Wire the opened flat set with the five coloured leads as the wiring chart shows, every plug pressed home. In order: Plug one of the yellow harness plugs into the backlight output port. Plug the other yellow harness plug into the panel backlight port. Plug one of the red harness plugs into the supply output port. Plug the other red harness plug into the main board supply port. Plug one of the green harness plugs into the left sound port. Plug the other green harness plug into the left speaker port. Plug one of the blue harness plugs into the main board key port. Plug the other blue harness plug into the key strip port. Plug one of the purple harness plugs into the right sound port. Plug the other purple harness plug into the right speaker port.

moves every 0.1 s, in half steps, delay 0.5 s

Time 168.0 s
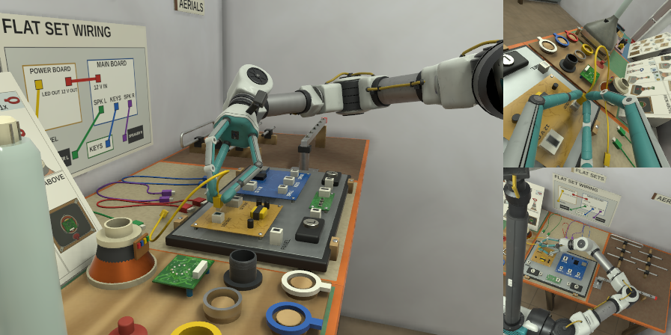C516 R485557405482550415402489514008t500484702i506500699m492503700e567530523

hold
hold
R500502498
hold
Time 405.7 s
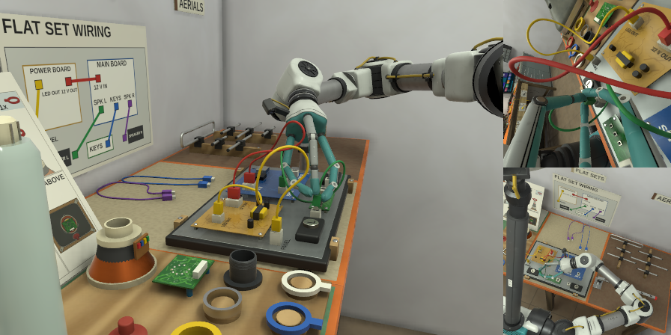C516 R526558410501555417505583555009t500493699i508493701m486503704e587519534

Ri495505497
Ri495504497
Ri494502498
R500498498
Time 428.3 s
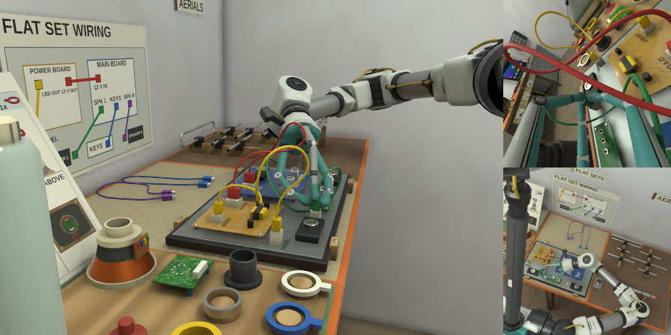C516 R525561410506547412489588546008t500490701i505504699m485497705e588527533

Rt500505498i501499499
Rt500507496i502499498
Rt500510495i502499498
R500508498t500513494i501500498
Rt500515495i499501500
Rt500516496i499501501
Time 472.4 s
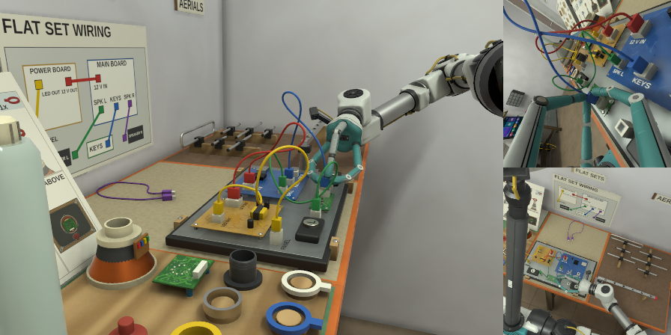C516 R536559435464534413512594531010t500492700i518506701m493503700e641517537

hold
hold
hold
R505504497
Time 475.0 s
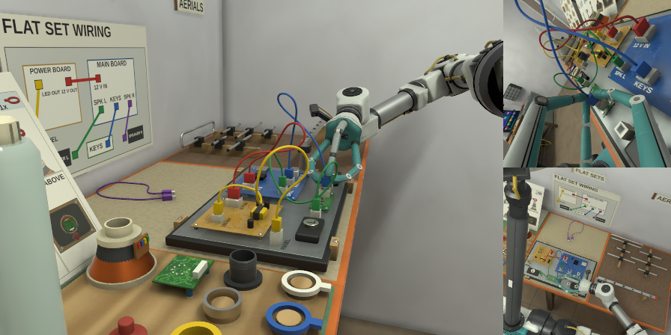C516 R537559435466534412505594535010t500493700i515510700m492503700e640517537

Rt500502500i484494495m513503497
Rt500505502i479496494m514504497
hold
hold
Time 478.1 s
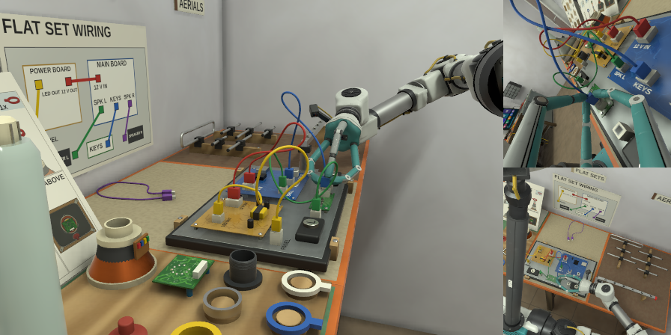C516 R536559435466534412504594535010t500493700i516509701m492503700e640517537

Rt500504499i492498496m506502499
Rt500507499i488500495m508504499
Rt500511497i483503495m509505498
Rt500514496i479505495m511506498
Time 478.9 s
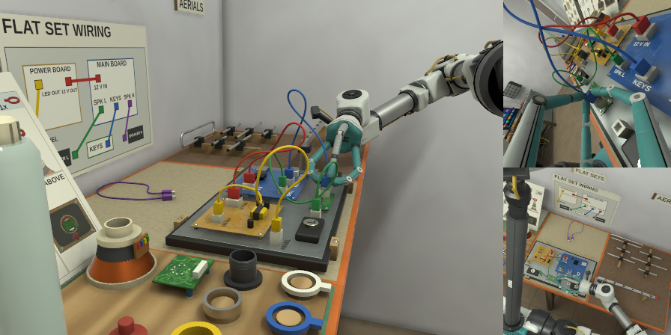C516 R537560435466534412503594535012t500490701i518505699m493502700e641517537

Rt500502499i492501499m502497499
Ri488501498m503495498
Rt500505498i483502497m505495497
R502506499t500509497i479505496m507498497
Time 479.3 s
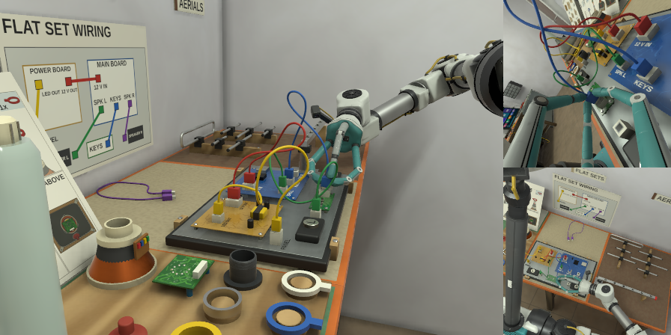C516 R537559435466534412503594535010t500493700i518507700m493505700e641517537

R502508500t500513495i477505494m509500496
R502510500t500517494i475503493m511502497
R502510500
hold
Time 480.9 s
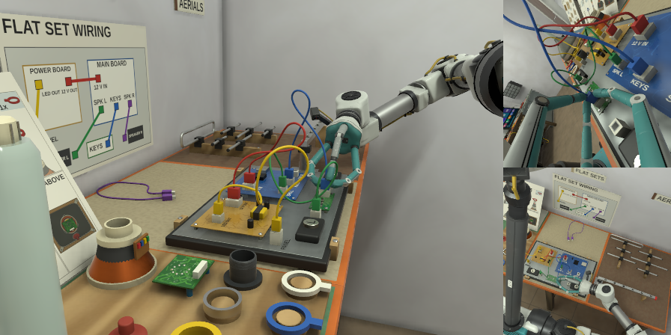C516 R537561435466534412503594535011t500493701i517509700m493504700e641517537

R504512499
R502508499t500502499i494496499m503498499
R502502499t500503498i491495498m505498499
R501496496t500506498i487495498m507499499
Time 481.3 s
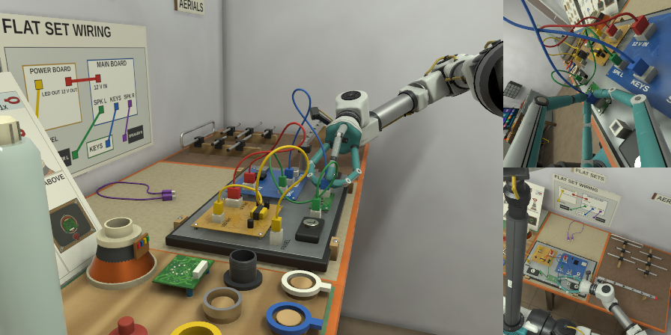C516 R537561435466534412503594535010t500493700i517510700m492504700e641517537

R501490494t500511497i483497496m509501499
Rt500514496i479499495m511503498
Rt500515496i477499493m513503496
hold
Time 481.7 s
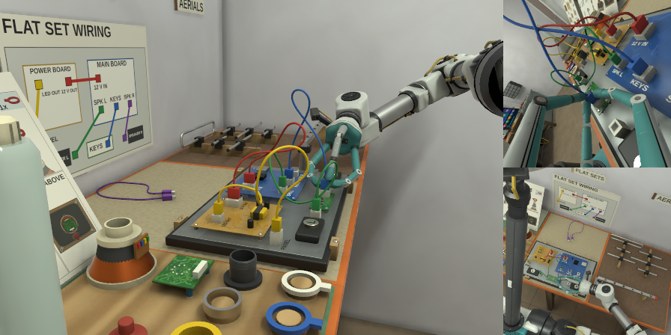C516 R537561435466534412503594535011t500491700i517508700m492503700e641517537

hold
Rt500497499i494494496m504495497
Rt500495499i493492495m506492495
Rt500495499i491490495m508490495
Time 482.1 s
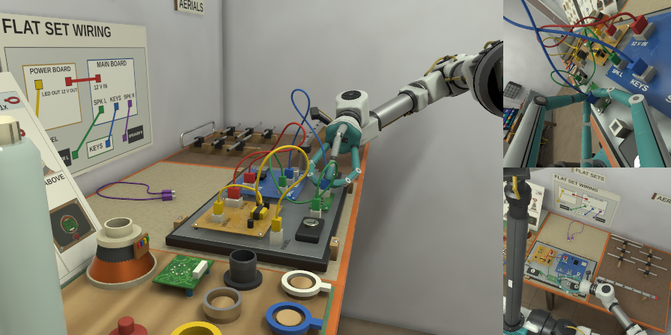C516 R537560435466534412504594535010t500493700i517509701m492504701e641517537

Rt500491499i486491495m510492495
Rt500491498i482492494m512495496
Rt500488500i481494494m513499497
Rt500494502i480496495m514502498
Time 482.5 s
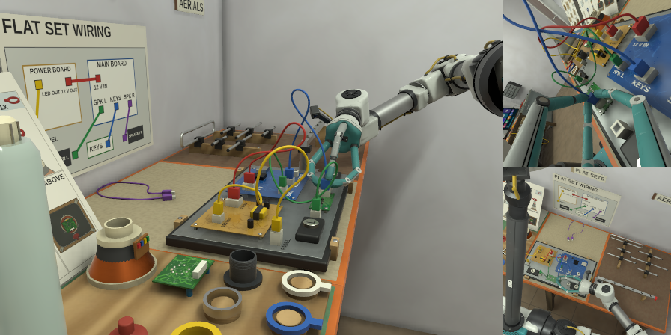C516 R537560435466534412504593535011t500494700i517511701m492506701e641517537

Rt500497502i479498495m515505498
Rt500501501i479498495m516506497
hold
hold
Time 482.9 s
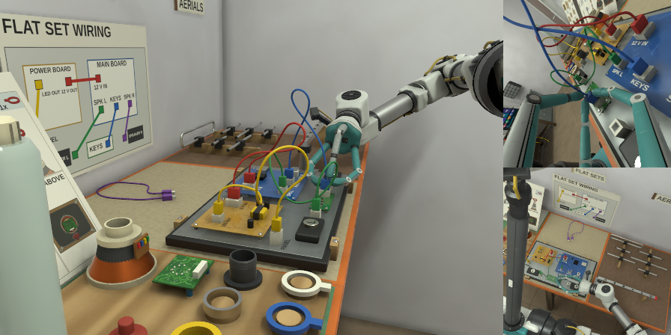C516 R537561435466535412504593535015t500485697i518507700m493500699e641517537

hold
hold
R501496496
R501492496
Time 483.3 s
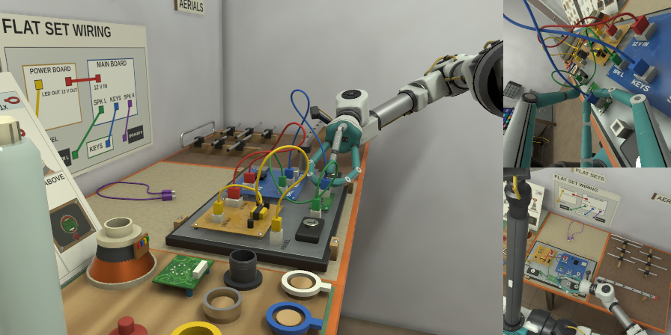C516 R537560435466534412504594535019t500479699i518510701m494504701e641517537

hold
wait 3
Ri510506500m493504500
Ri512507499m489506500
Ri512506499m489506500
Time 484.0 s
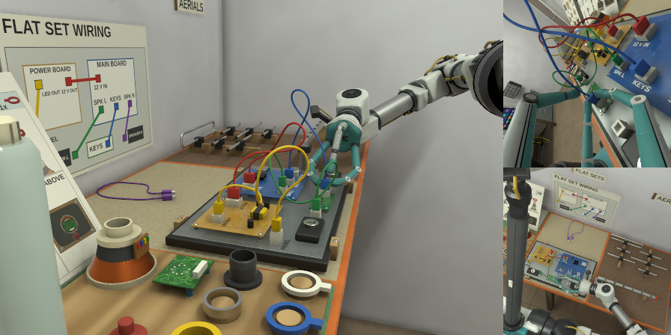C516 R537560435466534412504593535021t500479699i518512701m494505701e641517537

Rt500501500i504501499m496501499
Ri498497499m502497499
Ri496496499m503497499
hold
Rm501499499
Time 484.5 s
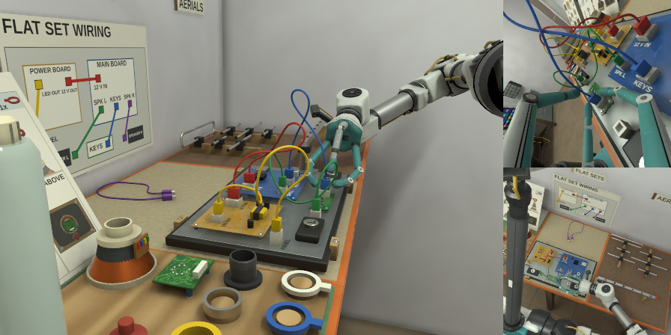C516 R537559435467534412504593535034t500479699i527518701m486510701e641517537

Ri499499500
hold
hold
R507486512
R511474532
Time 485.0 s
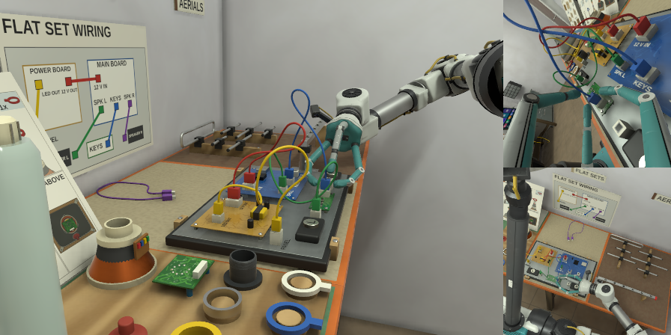C516 R537559435466534412504593535030t500480699i525515699m487508699e641517537

R514452559503500495500
R510434583507502487500
R492416605517504475500
R467410615523506465500
R428414608530508454500e403500525
R392428592535512449500e342498530
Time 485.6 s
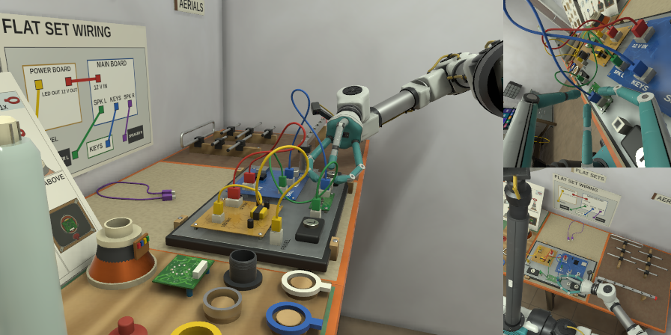C516 R538557438466535412504593535030t500480699i525514699m487508699e643516536

R361444568540516446500e296486525
R342458547545522443500e267464507
R332474520547526444500
R329488498551528445500
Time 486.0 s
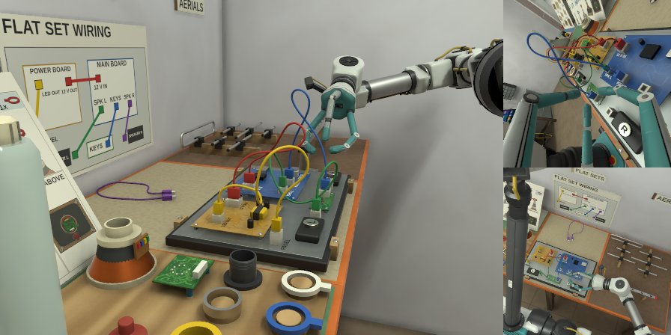C516 R536546454470546416517589543030t500480699i525514699m487508699e647512535

R332506472552530449500
R335518450555532452500e265416400
R339530433556534456500
R344540424558534459500
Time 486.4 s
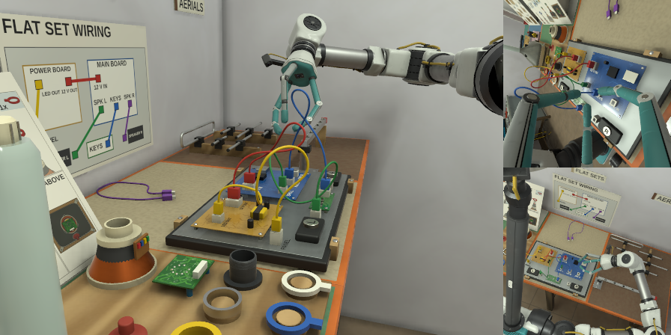C516 R516540467481569430544570557030t500480699i525514699m487508699e619511539

R350550417558534465500
R355560414557534469500
R367570413554532474500
R379580414549528479500
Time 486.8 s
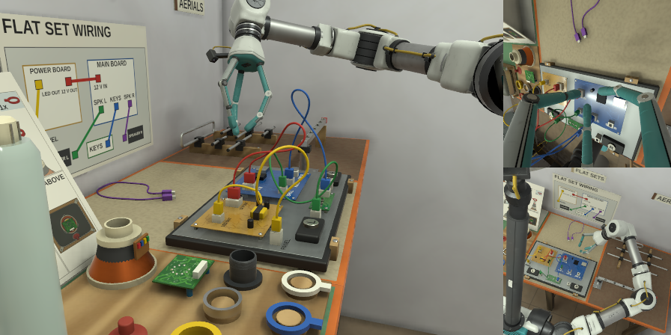C516 R491542465495588453569537562030t500480699i525514699m487508699e580500531

R405590427541522485500
R434596444531516491500
R463578466519510497500
R484548483
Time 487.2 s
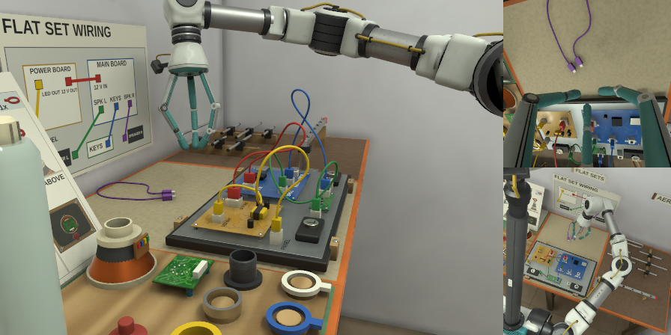C516 R467550455509598481584503554030t500480699i525514699m487508699e548490505

hold
hold
hold
hold
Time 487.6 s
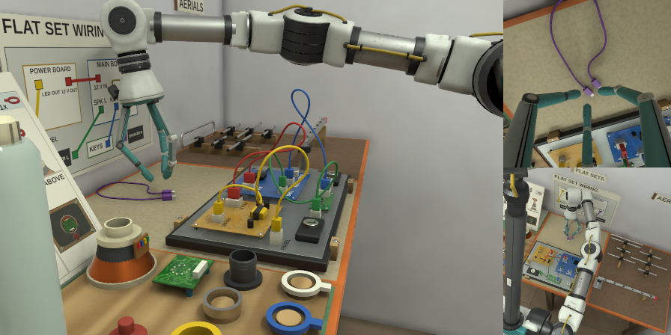C516 R453563445517598500589484542030t500480699i525514699m487508699e528494472

hold
hold
R503500497
R504500499
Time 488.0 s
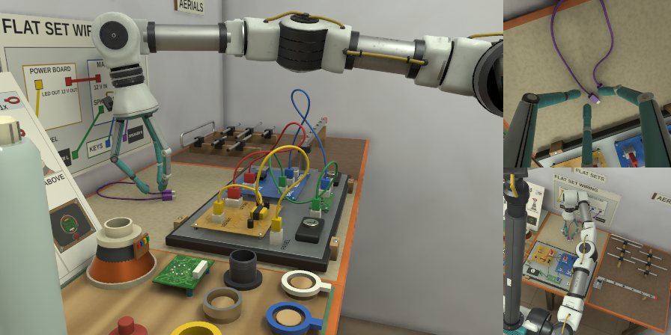C516 R451568445517598503590483540030t500480699i525514699m487508699e526497466

hold
R504500499
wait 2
Rt500510500i496498500m508495500
hold
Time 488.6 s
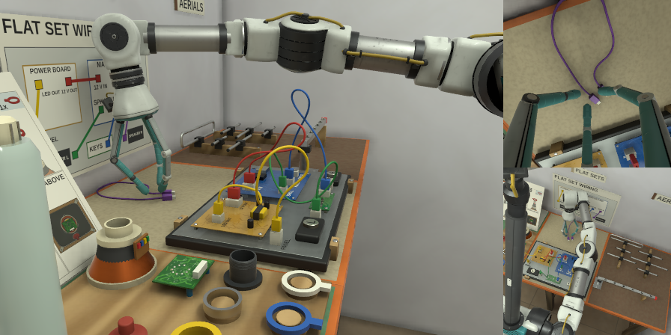C516 R451568445517599503590483541030t500480699i525514699m487508699e526498466

Rt500510500
hold
hold
hold
hold
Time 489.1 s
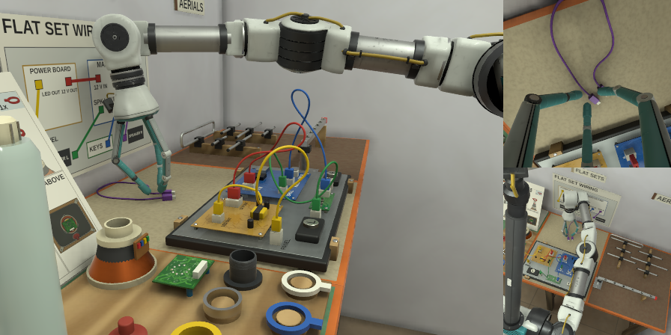C516 R452568445517599503590483541021t500487700i523513699m491505699e526498467

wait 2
R515502491
R526508488
R526514488
R517516490
R508514492
R504510493500500498500
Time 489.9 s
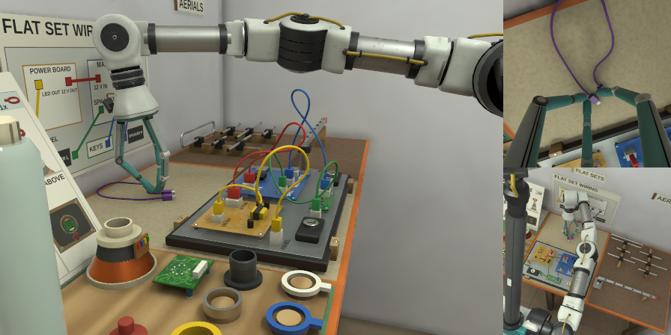C516 R452568445517599503590483541013t500493700i521512699m494503699e526498467

R503506495
R504502493
R504500491
hold
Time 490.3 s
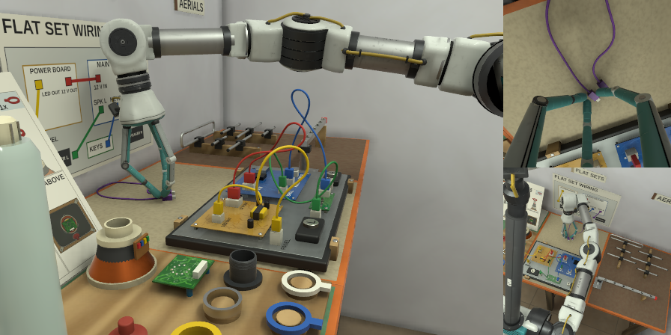C516 R455571443517599503590483541013t500493700i521512699m494503699e527497471

R504500493
R503502495i499499500
R503502497
R502502499
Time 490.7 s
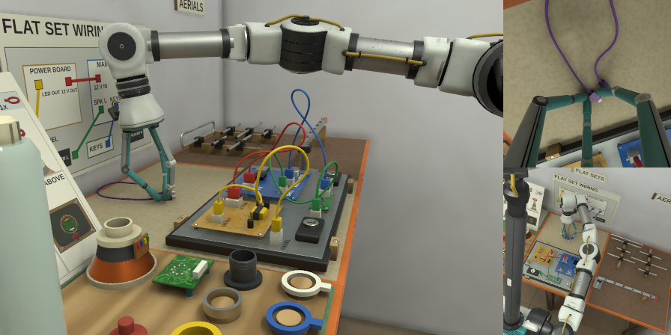C516 R455572443518598503590483541013t500493700i522512699m494503699e527498470

hold
R502500499
Ri501501500
Rt500501500
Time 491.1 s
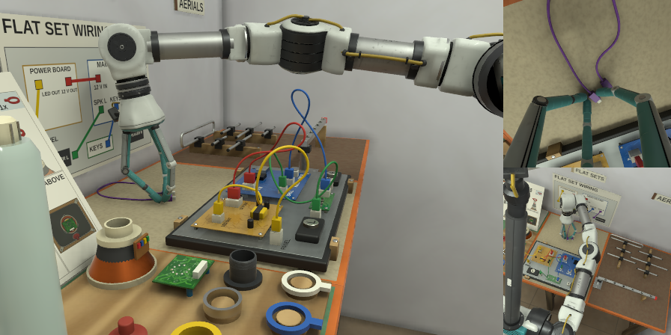C516 R455572442518598503590483541012t500493700i521512699m494503699e527498470

hold
Rt500502500
hold
R502500499t500502499
Rt500501499
hold
R502500499t500499500
hold
Rt500498501
hold
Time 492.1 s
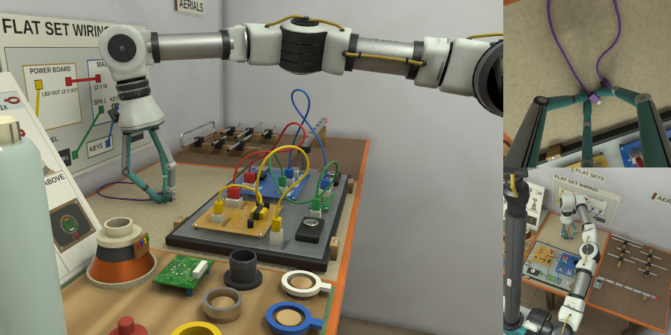C516 R455573442518598503590483541012t500494700i522513699m494504699e527499470

Rt500497502
Rt500498501i490494500
Rt500498501i489494500
Rt500498501i489494500
Ri487492498
Rt500498501i487492498
hold
Rt500499500m503500500
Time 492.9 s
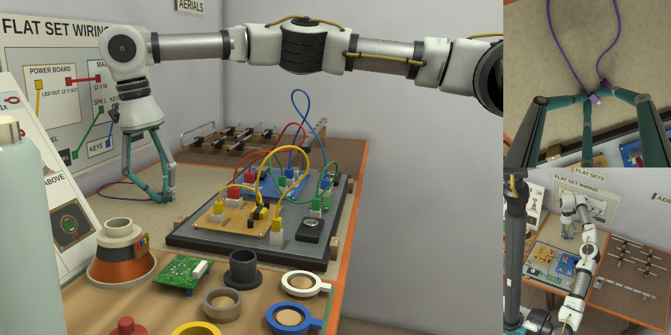C516 R455573442518598503590483541011t500494699i519511700m494504699e527499470

Rt500500499m506500500
Rt500501499m508500499
Rt500503499m510501497
Rt500504499m512501496
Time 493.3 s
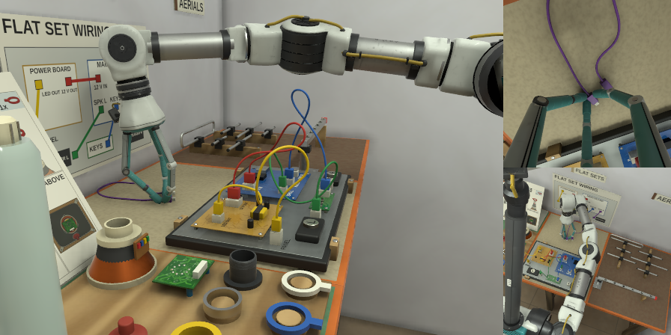C516 R455573442518598503590483541008t500493700i515509702m493503700e527499470

hold
hold
R502482499
R504460499498498501500
R518430509488492505500
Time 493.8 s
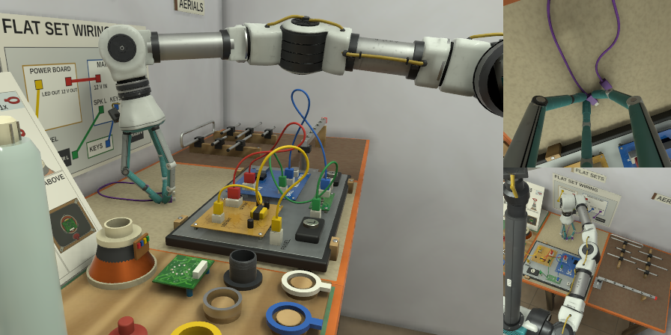C516 R455573442518598503590482540008t500493700i514508702m493503701e527499470

R538406522477484509500
R563404538466474514500
R580414551456466518500
R593432556451460523500e610500676
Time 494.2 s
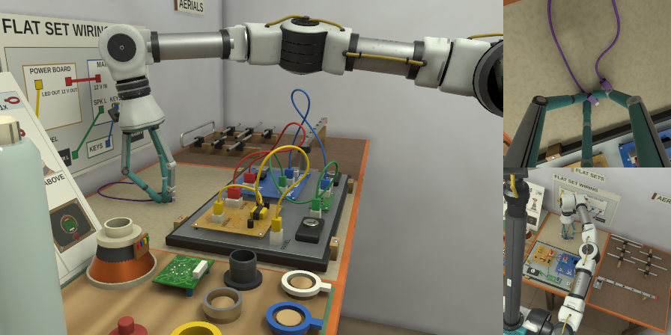C516 R455572442518598503590482541008t500493699i515508702m494504700e527499470

R597444557450460527500e623522669
R599456556451460531500
R598464552452460533500
R597474549454460536500
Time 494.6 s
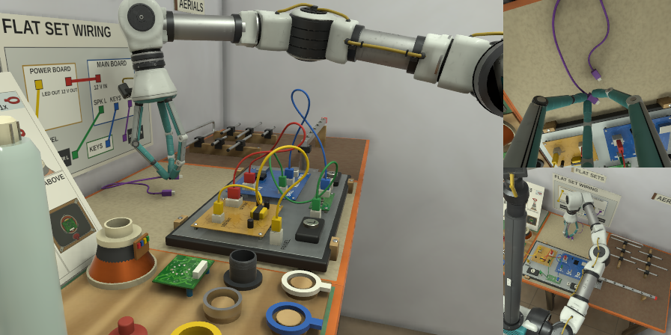C516 R460559445513599493586493550008t500493699i515507702m494504700e532493482

R595480547455462538500
R598486545454464542500
R598492543456466545500
R601496540459468547500
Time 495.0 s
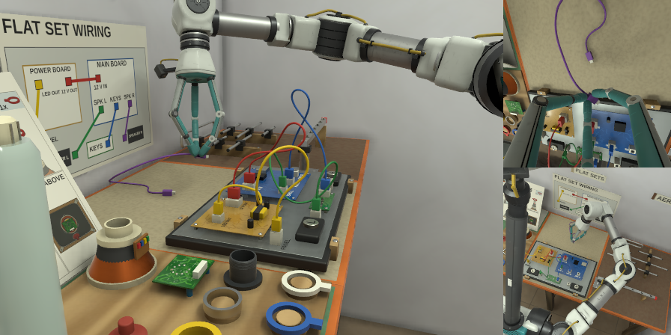C516 R474551453502595469572520566008t500493699i515507702m494504700e551493509

R604502537461470550500
R608508531462472552500e674558539
R613514526462474554500e679546526
R620524516464476555500e684530513
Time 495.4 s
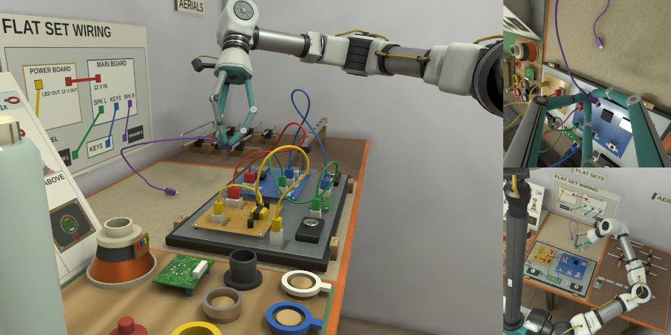C516 R489547459491584446550550570008t500493699i515507702m494504700e573504528

R622536506466480555500
R603550499472484547500
R575558496481490534500
R543546494489494520500
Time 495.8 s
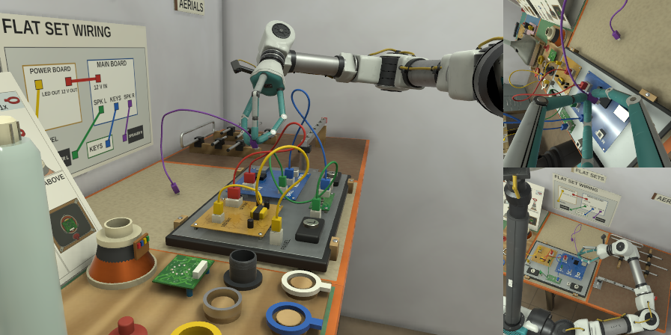C516 R504547464481566428522575563008t500493699i515507702m494504700e600515537

R522528495
hold
hold
hold
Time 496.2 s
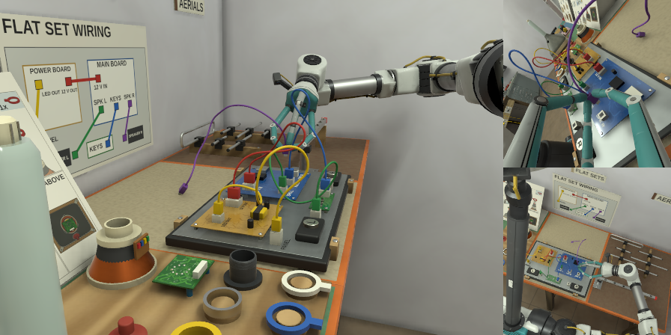C516 R522551464473546415493587549008t500494699i515507702m494504700e628519539

hold
hold
R500498498
hold
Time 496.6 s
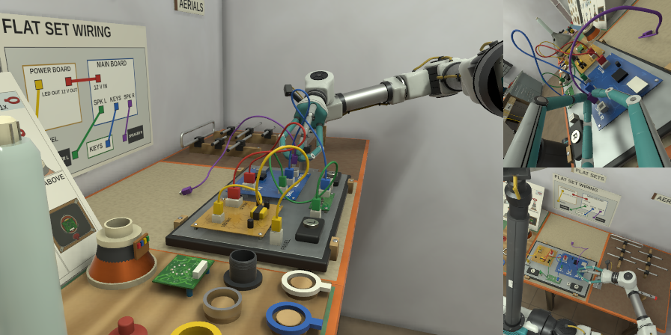C516 R525556464472541413486588546008t500494699i515507702m494504700e635518538

R499496498
hold
hold
hold
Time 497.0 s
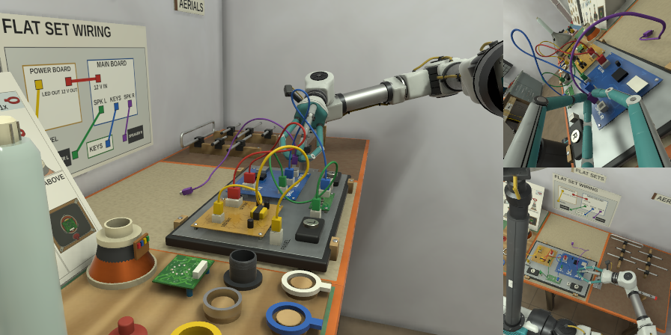C516 R525556464472541413487588546008t500494699i515507702m494504700e635518538

R500502498499504496500
R502506499499508489500
R504508501496512484500
R504508501496514484500
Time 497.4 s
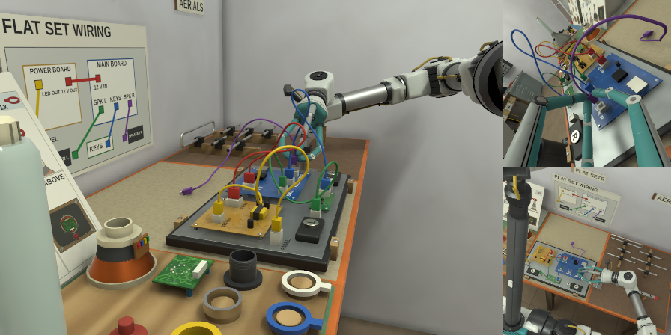C516 R525556464472541413487588546008t500494699i515507702m494504700e634519538

hold
R502502499498506493500
hold
hold
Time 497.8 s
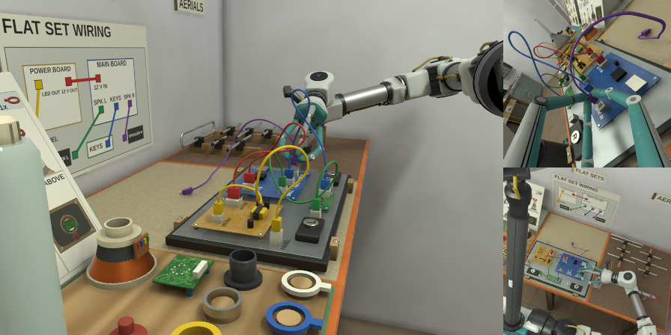C516 R525557464472541414490588546008t500494699i515507702m494504700e635519538

hold
R501500496
R501502494
hold
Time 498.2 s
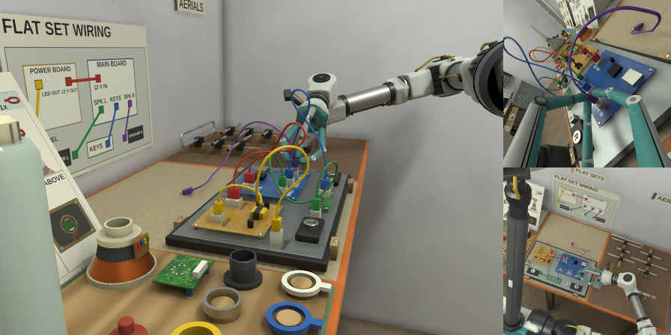C516 R525558465470541414498590544008t500494699i515507702m494504700e636518538

R502502492
R501504494
hold
hold
Rt500501500m500499499
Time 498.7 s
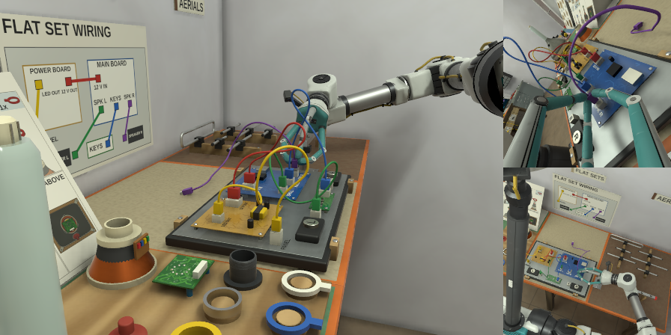C516 R525558464470541414498590544007t500493699i515507702m494504700e636518538

R500500498m500498499
Rt500503500
Rt500504499m503499499
Rt500506498m505500499
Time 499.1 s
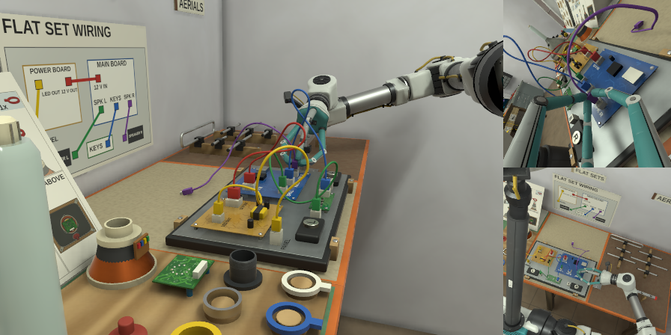C516 R525559464470541414498590544008t500493700i516506702m495504700e636518538

Rt500498499m506500499
Rt500494499m508501498
Rt500490500m508501498
Rt500491501m509502498
